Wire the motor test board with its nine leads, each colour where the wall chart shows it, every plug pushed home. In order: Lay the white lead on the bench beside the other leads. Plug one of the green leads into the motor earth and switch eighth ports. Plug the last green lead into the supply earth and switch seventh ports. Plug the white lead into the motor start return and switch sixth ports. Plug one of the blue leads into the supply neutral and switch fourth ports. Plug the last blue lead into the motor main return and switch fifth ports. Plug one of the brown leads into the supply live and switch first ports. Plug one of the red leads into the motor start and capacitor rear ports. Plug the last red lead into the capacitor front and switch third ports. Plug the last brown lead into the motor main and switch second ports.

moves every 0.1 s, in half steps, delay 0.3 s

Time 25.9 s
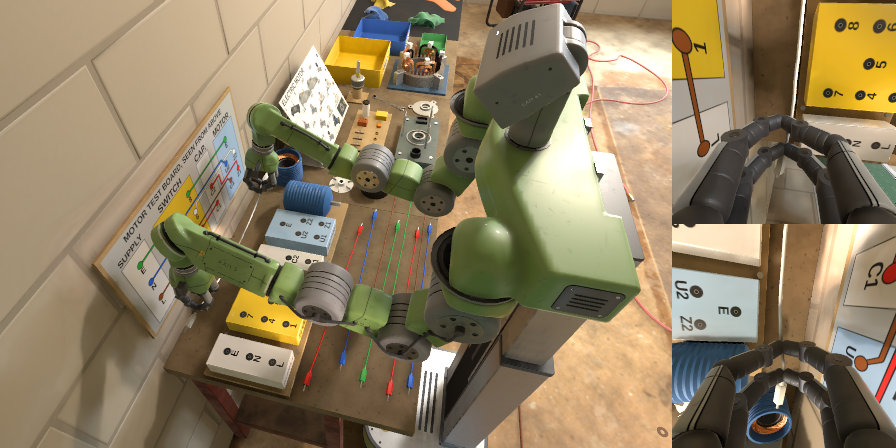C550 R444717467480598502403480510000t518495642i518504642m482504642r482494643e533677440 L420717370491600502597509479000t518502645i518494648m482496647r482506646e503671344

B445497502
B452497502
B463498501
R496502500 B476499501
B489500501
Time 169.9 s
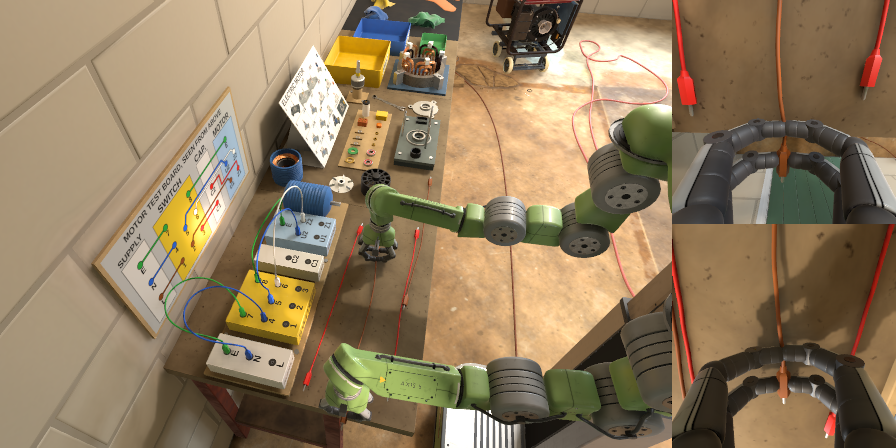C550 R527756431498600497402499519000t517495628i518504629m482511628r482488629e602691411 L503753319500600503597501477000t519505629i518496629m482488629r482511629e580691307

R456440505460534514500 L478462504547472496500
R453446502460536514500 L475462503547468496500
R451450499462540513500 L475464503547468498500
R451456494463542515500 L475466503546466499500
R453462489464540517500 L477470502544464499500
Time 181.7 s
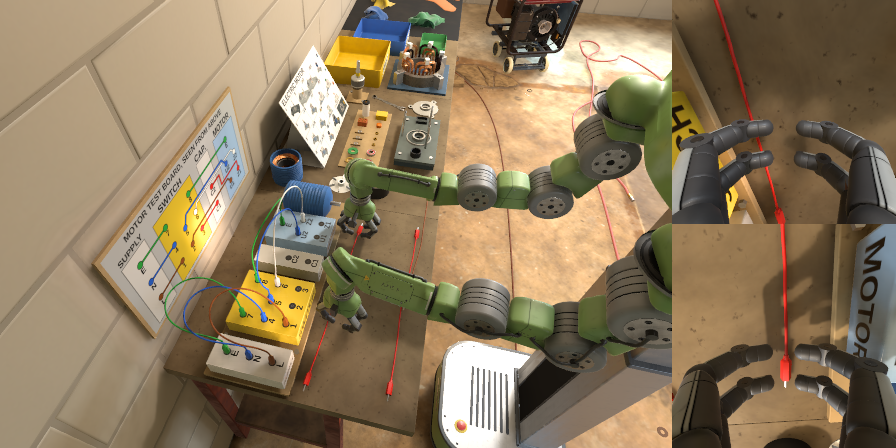C550 R515754452500600501405500530021t519482631i518519631m482519630r482481631e591689435 L501755374500600501587501451022t518519631i518481631m482481630r482519631e573687346

hold
hold
hold
R501502497
R499508498500502500500
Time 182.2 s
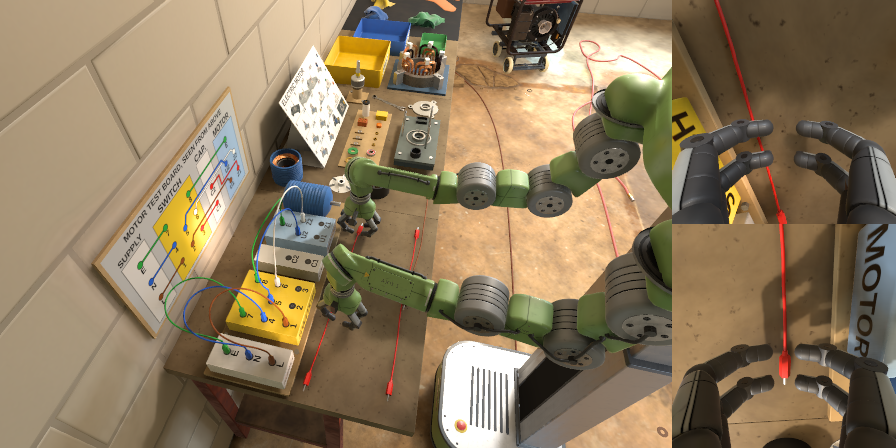C550 R515755455500600500405500530021t519482631i518519631m482519630r482481631e591689436 L501754377500600500587500451022t518519631i518481631m482481630r482519631e573687347

R499516498500504500500
R499522498
R501526497500502500500
R502524499501504502500
R504518498
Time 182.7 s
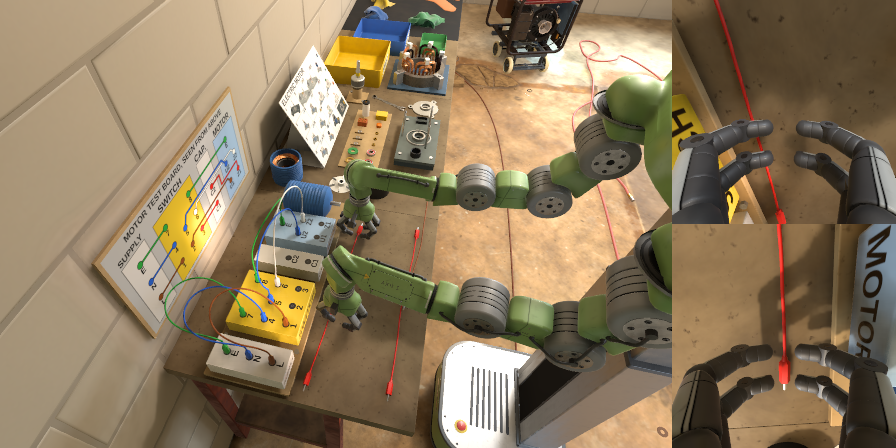C550 R515758454500600500405500532021t519482631i518519631m482519630r482481631e590689436 L501755376500600500587500451022t518519631i518481631m482481630r482519631e573687347

R504510498
R502504499
hold
Rt500499500
Rt500502500i500497500m500498500r500503500
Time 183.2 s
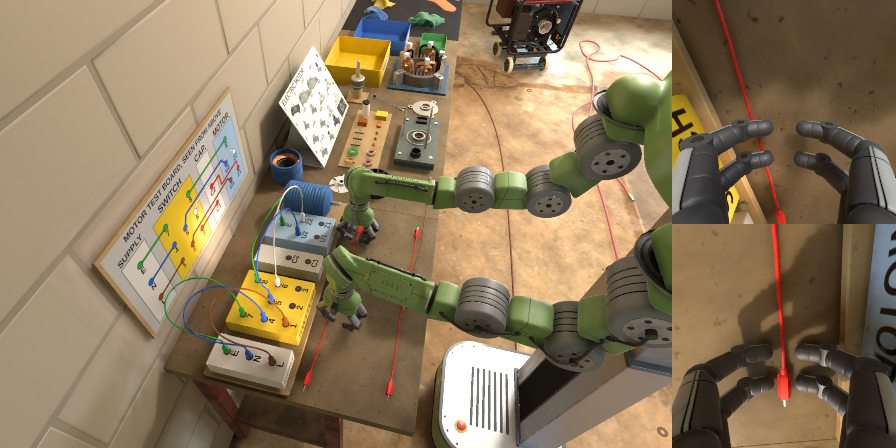C550 R514762454500600500406500533020t519482631i518518631m482519630r482481630e590691436 L501754376500600500587500451022t518519631i518481631m482481630r482519631e573687347

Rt500504500i500495500m500495500r500505500
hold
Rt500503500i500495500m500496500r500504500
Rt500503501i500496501m500496501r500504501
Ri500496500m500501500r500499500
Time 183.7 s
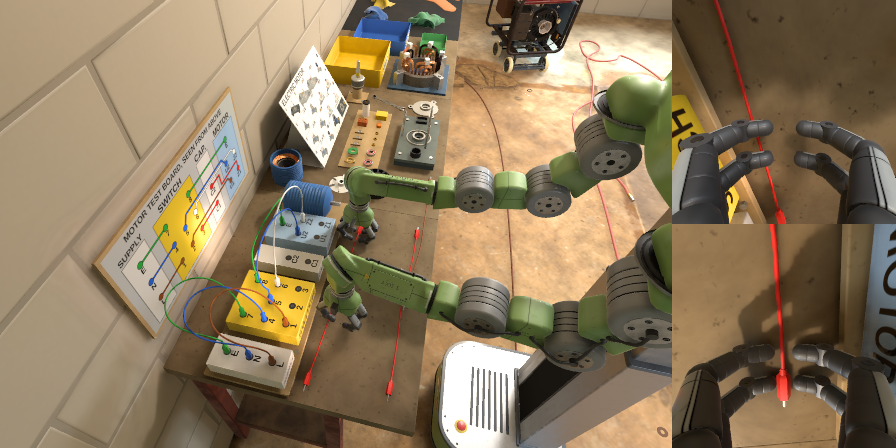C550 R514762454500600500406500533013t519485630i518515630m482515630r482485630e590691436 L501755376500600500587500451022t518519631i518481631m482481630r482519631e573687347

Rt500503500i500495500m500501500r500499500
Rt500504500i500495500
Ri500495500
Rt500503500i500495500
Rt500504500i500495500
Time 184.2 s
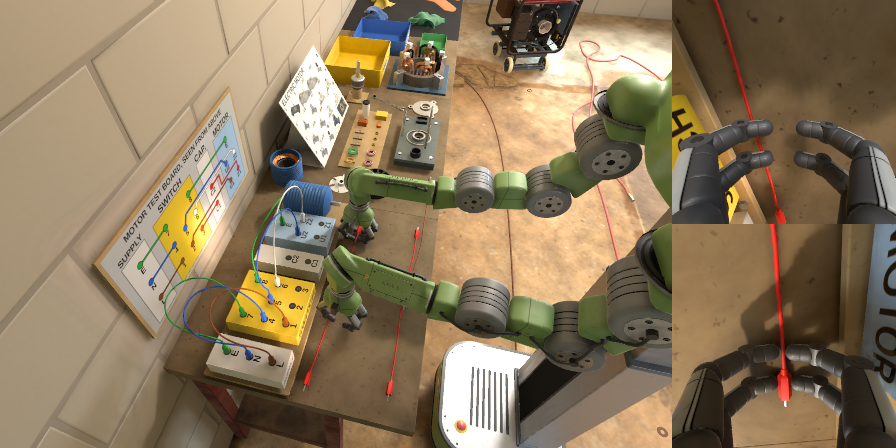C550 R514762454500600500406499533002t519490630i518508630m482515630r482486630e590691436 L501755376500600500587500451022t518519631i518481631m482481630r482519631e573687347

Ri500495500
Rt500504497i500492496m500493497r500507497
Rt500514489i500478483m500478486r500522486
Rt500522481i500468469m500468474r500532474
Rt499522481i500468469m500469474r500531474
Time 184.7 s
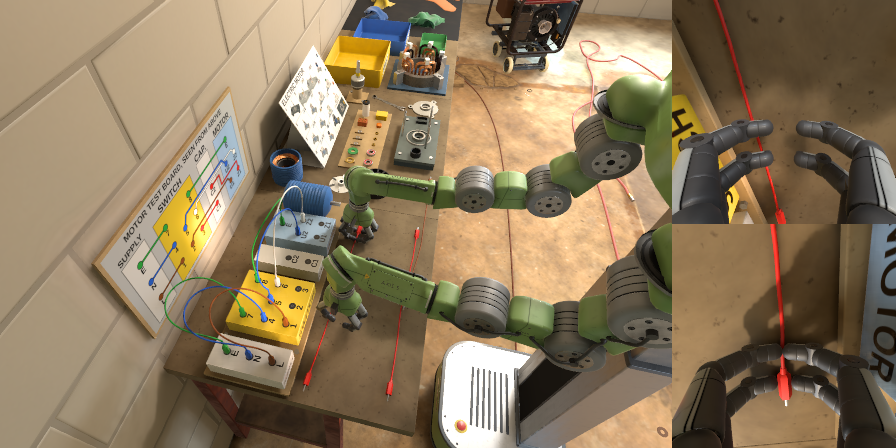C550 R514762454499600500406499533000t519491631i518507631m482514630r482486630e590691436 L501754376500600500587500451022t518519631i518481631m482481630r482519631e573687347

Rt499520483i500470472m500471478r500529477
Rt500519485
Rm500470477r500530477
Rt501520483i500470471m500470476r500531476
Rt500521482i500469469m500469475r500531475
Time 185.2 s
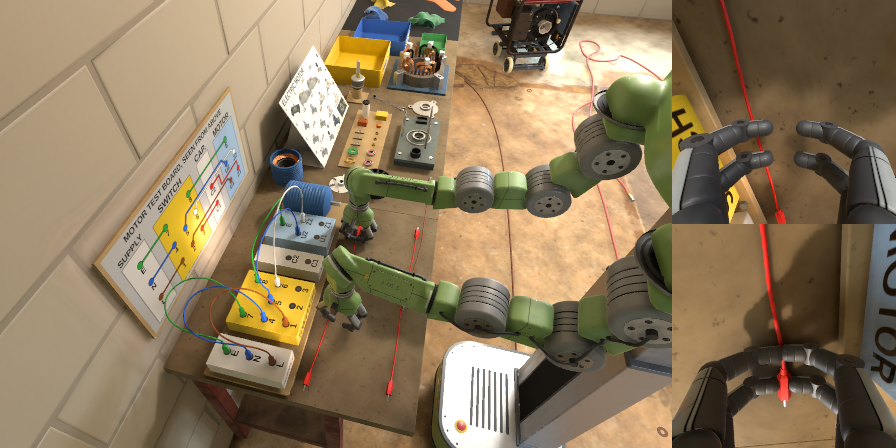C550 R514762454500600500406499533000t518494629i518504630m482512628r482488628e590691436 L501754376500600500587500451022t518519631i518481631m482481630r482519631e573687347

Rt500521481i500468468m500468474r500532474
R506496499t500522481i500468467r500532473
R510486502t500522480i500467466m500467472r500533472
R525476511t500523480r500533471
R542472518i500467465m500466471
R557476527500502500500t500523479
R565482531499504498500i500466464r500534470 L503498496
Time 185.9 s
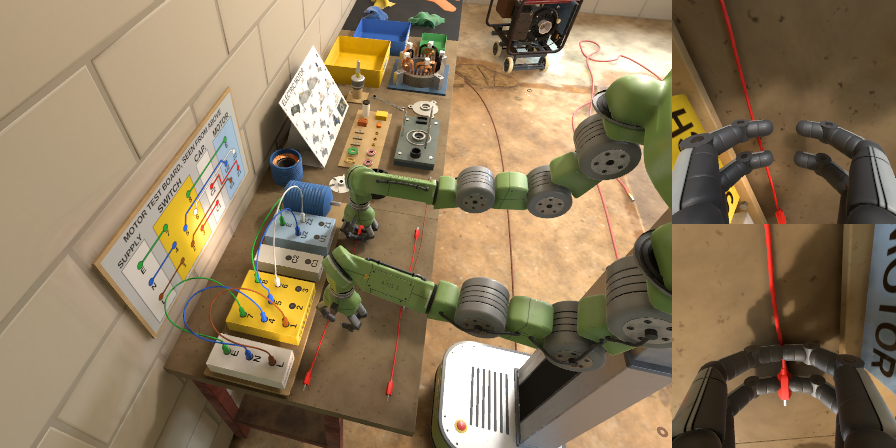C550 R518759456500600500406500533000t518494630i518504630m482512629r482489629e592691436 L501755376500600500587500451022t518519631i518481631m482481630r482519631e573687347

R571486533499508498500m500466470
R570490536499510498500
R570490536501510497500 L501498497
R569490534502510499500
R569490534500510500500 L503498496
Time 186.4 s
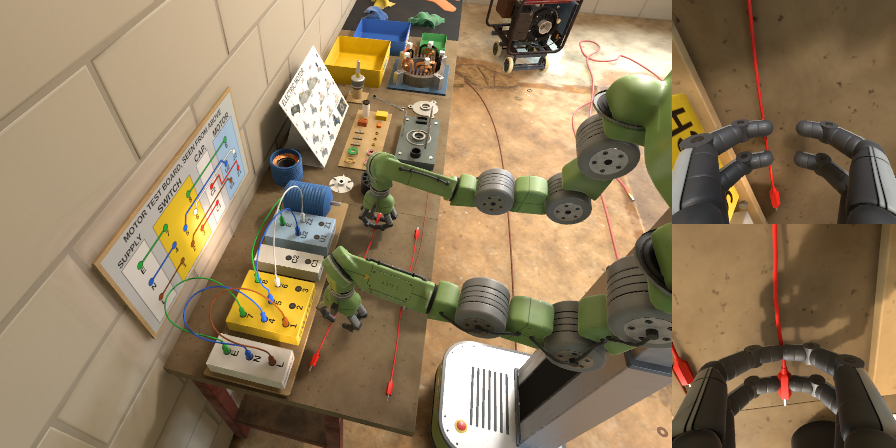C550 R534755463499600500408500538000t518494630i518504630m482512629r482489629e607695437 L501755376500600500587500451022t518519631i518481631m482481630r482519631e573687347

R569490534499510498500
R561490531499508498500
R552490526501508497500 L501500497
R537492518502506499500
R524496509
